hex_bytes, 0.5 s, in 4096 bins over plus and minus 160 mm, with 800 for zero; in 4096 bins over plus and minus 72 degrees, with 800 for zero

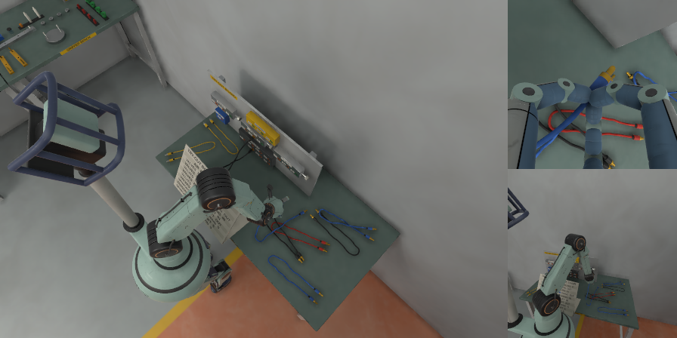R 99 1353 465, 42 78 47, 83 -12 -54, 1, tips 0 -10 134, 4 3 130, -9 7 134. Base. Camera 2278, -2 90 43, 100 2 0

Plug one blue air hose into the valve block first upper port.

7EE7AE4A581D7BA7F4FFF800800800800800800800800800800800800
